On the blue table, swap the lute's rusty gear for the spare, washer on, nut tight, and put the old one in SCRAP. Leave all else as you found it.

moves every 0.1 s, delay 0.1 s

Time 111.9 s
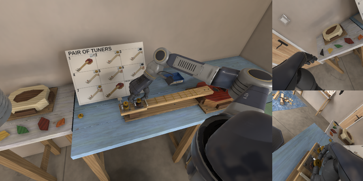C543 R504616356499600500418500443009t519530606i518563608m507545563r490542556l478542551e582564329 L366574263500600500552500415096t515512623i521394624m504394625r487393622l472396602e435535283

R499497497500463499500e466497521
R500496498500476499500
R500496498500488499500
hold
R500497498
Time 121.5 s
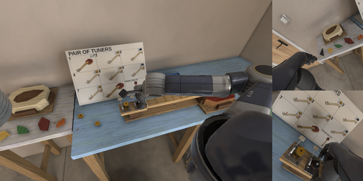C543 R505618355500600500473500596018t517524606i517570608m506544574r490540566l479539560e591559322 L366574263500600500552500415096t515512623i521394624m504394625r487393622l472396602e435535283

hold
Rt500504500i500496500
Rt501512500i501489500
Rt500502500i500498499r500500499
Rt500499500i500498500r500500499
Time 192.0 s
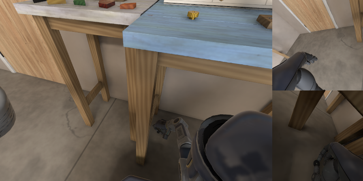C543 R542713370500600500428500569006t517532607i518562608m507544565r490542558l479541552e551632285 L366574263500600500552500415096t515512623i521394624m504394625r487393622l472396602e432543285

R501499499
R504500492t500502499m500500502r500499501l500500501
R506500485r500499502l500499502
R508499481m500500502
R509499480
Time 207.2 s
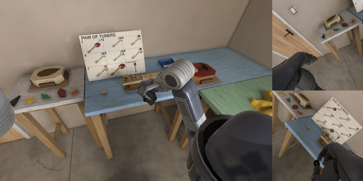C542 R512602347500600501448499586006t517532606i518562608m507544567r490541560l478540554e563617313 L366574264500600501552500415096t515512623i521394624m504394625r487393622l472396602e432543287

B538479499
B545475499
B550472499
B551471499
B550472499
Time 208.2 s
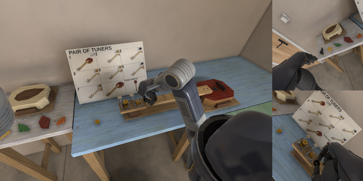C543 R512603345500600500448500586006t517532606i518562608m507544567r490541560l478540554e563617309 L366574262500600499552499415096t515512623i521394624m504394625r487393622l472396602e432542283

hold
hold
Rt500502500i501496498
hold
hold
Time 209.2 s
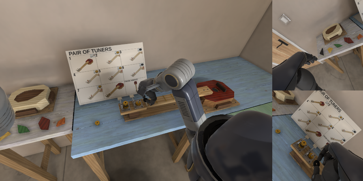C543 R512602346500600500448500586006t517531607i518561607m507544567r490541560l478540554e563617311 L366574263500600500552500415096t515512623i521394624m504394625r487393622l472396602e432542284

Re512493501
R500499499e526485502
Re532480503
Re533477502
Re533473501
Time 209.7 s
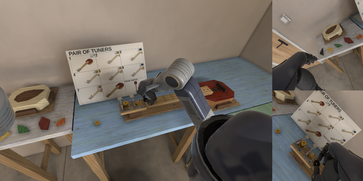C543 R512602346500600500448500586006t517531607i518561607m507544567r490541560l478540554e576608311 L366574263500600500552500415096t515512623i521394624m504394625r487393622l472396602e432542284

Re532470500
Re530468499
Ri500498500m500500501r500500501e529464498
Re527461498
Re524459497
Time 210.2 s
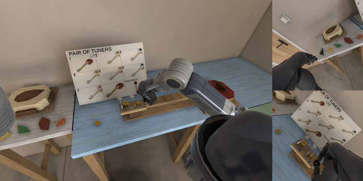C543 R512603346500600500448500586006t517532607i518562608m507544568r490541560l478540554e593589311 L366574263500600500552500415096t515512623i521394624m504394625r487393622l472396602e432542284

Re521456496
Re516461496
hold
hold
hold
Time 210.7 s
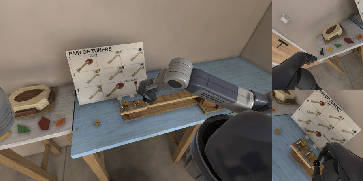C543 R512602346500600500448500586006t517532607i518562608m507544568r490541561l478540554e600574309 L366574263500600500552500415096t515512623i521394624m504394625r487393622l472396602e432542284

hold
R494501507500504500500
R488504516500509500500e485494522
R484511522500513500500e480496526
R483518522500515500500e476502526
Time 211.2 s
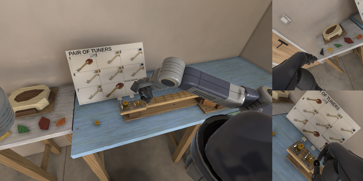C543 R507605353500600500459500591006t517532607i518562608m507544568r490541561l478540554e594573317 L366574263500600500552500415096t515512623i521394624m504394625r487393622l472396602e432542284

R489521513501513500500e482507517
R497519504501510500500e490509507
R500510499
hold
hold
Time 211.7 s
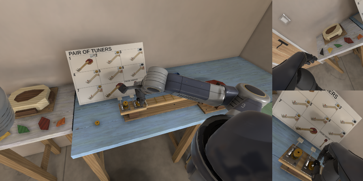C543 R505613357500600500473500596006t517532607i518562608m507544568r490541561l478540554e589576321 L366574263500600500552500415096t515512623i521394624m504394625r487393622l472396602e432542284

hold
R500500499
R500501499500501500500
R500503499
R500504499
R501504499
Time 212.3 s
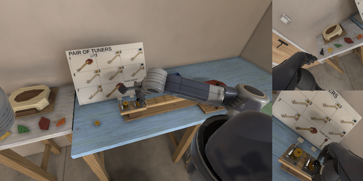C543 R505614357500600500474500597006t517532607i518562608m507544568r490541561l478540554e589577321 L366574263500600500552500415096t515512623i521394624m504394625r487393622l472396602e432542284

R501504499
R500504499
R500504499
R500503499
R500503499
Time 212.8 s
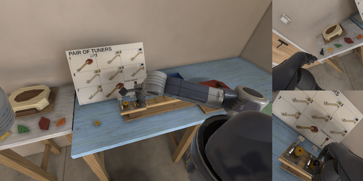C543 R505617357500600500474500597006t517532607i518562608m507544568r490541561l478540554e589578320 L366574263500600500552500415096t515512623i521394624m504394625r487393622l472396602e432542284

R500504499t501502499
Rt500501500i500499500
Rt500499500i500501500
Rt500498500i500502500
Rt500496500i500504500
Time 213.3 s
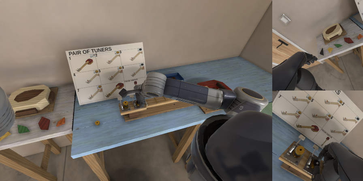C543 R505618357500600500474500597007t517531607i518563608m507544568r490541561l478540554e589579320 L366574263500600500552500415096t515512623i521394624m504394625r487393622l472396602e432542284

Rt499492501i499508500m500500503r500500502l500500502
Rt500493501i499506500m500499504l501499503
Rt500496500m500499504r500500502
Rt500499499m500500503r500500502l501499502
Rr500500502l500500502
hold
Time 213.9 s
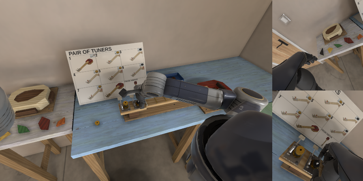C543 R505618357500600500474500597018t517524606i517570608m507544574r490541564l479539559e589579320 L366574263500600500552500415096t515512623i521394624m504394625r487393622l472396602e432542284

Rr500499501
Rr500499501l500500501
hold
Rr500500501
Rm500500501
hold
hold
R500499498
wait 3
R500490499
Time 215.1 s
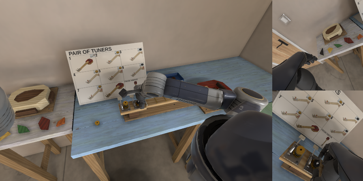C543 R505618357500600500474500597018t517524606i517570608m506544575r490541566l479539560e589579320 L366574263500600500552500415096t515512623i521394624m504394625r487393622l472396602e432542284

R500480499t500498500i500502499e500488505
R500474499500498500500e498482506
R497472497500496500500i500501500
R480478492500494500500
R462487488500491500500
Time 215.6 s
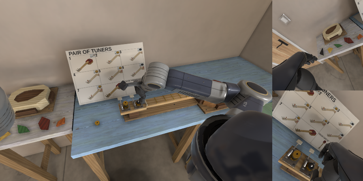C543 R503606356500600500470500595020t517522606i517572608m506544575r490541566l479539560e586572325 L366574263500600500552500415096t515512623i521394624m504394625r487393622l472396602e432542284

R452494485500490499500e461491530
R449498484500490500500e457491527
R449500483500490500500e456495524
R450500483501490500500e454497520
R450504483500490501500e455499515
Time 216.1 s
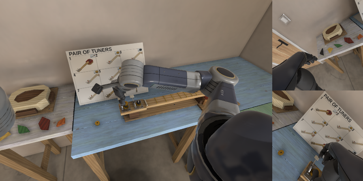C543 R476604348501600500452500588020t517522606i517571608m506544575r490541566l479539560e562567339 L366574263500600500552500415096t515512623i521394624m504394625r487393622l472396602e432542284

R452511484500490501500
R460524486500490500500
R469536489500489500500
R482544494501490501500e494523497
R494546497501491501500e505522495
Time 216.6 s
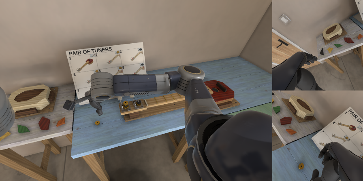C543 R454617341501600500436501577020t517522606i517571608m506544575r490541566l479539560e547575341 L366574263500600500552500415096t515512623i521394624m504394625r487393622l472396602e432542284

R500537499500493501500e508520494
R501525499500495501500e507515495
R501513499e504506498
hold
hold
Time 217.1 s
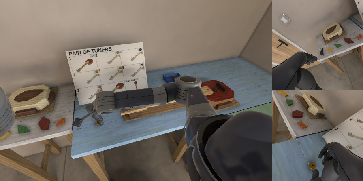C543 R453632341500600500429500570020t517522606i517571608m506544575r490541566l479539560e549581340 L366574263500600500552500415096t515512623i521394624m504394625r487393622l472396602e432542284

R501499499
hold
hold
R501507500
R501514501
R500514501500499500500
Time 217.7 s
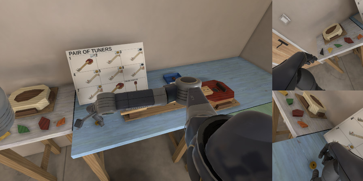C543 R453635341500600500429500570020t517522606i517571608m506544575r490541566l479539560e550583339 L366574263500600500552500415096t515512623i521394624m504394625r487393622l472396602e432542284

R500512500
R501511500
R501509500
R501505499
hold
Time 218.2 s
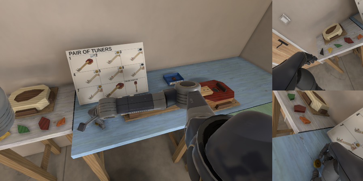C543 R453641342500600500428500569020t517522606i517571608m506544575r490541566l479539560e550586338 L366574263500600500552500415096t515512623i521394624m504394625r487393622l472396602e432542284

hold
Rt500504500i500496500
Rt501510500i501495500
Ri501495500
Rt500503500i500495500
Rt500497500i501495500
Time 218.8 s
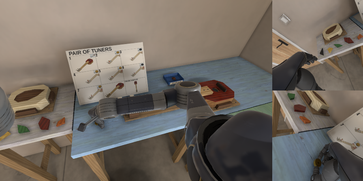C543 R453641342500600500428500570010t517530607i517566608m507544575r490541566l479539560e550586338 L366574263500600500552500415096t515512623i521394624m504394625r487393622l472396602e432542284

R500500499t499496499i500498499m500500499
Rt500501498i501497498m500500497r500500497l500500498
Rt500505497i500496497l501500497
Rt501504499i501496498m500500497r500500497
Rt501505499i501493498m500500497r500500497l501501497
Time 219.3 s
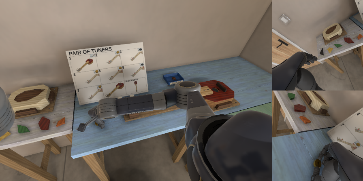C543 R453641342500600500428500570009t517529605i518564607m507544571r490540563l479539557e550586338 L366574263500600500552500415096t515512623i521394624m504394625r487393622l472396602e432542284

Rm500500497
Rt500505498i501492497m500500497r500500497l500500498
Rm500500497r500500497l500500498
R500498500
R500491500t500505498m500500497r499501497l500501498
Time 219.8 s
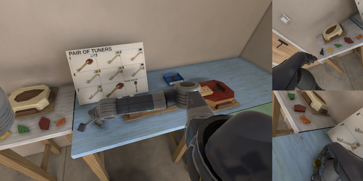C543 R453641342500600500428500570009t518530606i518563608m507544567r491540559l479540554e550586338 L366574263500600500552500415096t515512623i521394624m504394625r487393622l472396602e432542284

R501482499500497500500e501487504
R501472498500489500500m500500497l500501498e507478506
R500464499500480500500
R501458500500474500500m500501498r500501499l500501499
R502455501500471500500
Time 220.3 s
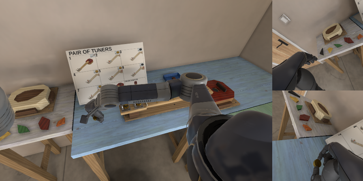C543 R453624342501600500412500547009t518530606i518563608m507544563r490541557l478541551e555574340 L366574263500600500552500415096t515512623i521394624m504394625r487393622l472396602e432542284

R508455502499471500500
R516458504499470500500
R528467508500470501500
R538478511500470501500
R543490513499470500500e520511491
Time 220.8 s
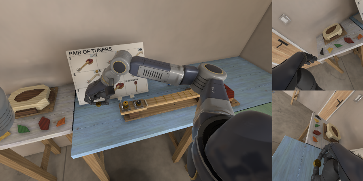C543 R465605345500600501400500492009t518530606i518563608m507545562r490542556l478542551e566569338 L366574263500600500552500415096t515512623i521394624m504394625r487393622l472396602e432542284

R545497513499470499500e516510492
R546500513500470499500e511508494
R546501513500470499500e507504496
R546501513499470499500e502500499
R545502512499470499500e499498501
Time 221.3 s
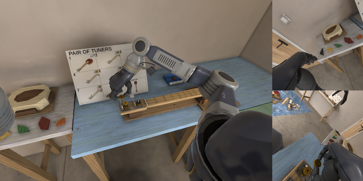C543 R489604353499600500421499439009t518530606i518563608m507545562r490542556l478542551e572572334 L366574263500600500552500415096t515512623i521394624m504394625r487393622l472396602e432542284

R540508511500471499500e496500502
R532515509500474499500e494495504
R519518504500480498500e495490504
R508517501500486498500e493495504
R502511499500493499500
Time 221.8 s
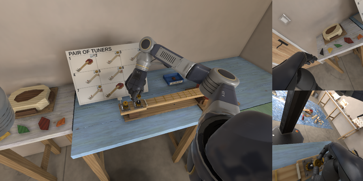C543 R503611357499600500454500411009t518530606i518563608m507545562r490542556l478542551e571570335 L366574263500600500552500415096t515512623i521394624m504394625r487393622l472396602e432542284

R500503498500498499500
Rt499505497r500501499
hold
R500500499
R500502499
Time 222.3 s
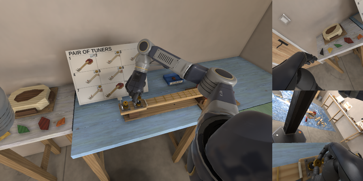C543 R503612357500600500456500410009t517530606i518563608m507545562r490543556l478542551e570570336 L366574263500600500552500415096t515512623i521394624m504394625r487393622l472396602e432542284

R499504498
R499504497
R500504498
R500505499
R500505499
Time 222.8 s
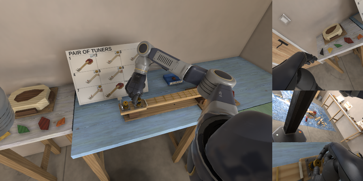C543 R503615357500600500455500410009t517530606i518563608m507545562r490543556l478542551e570572335 L366574263500600500552500415096t515512623i521394624m504394625r487393622l472396602e432542284

R500502499500505500500
R500500499500513500500
R500500499501526500500e521505488
R501500500501539500500
R501500500500547500500e536508474
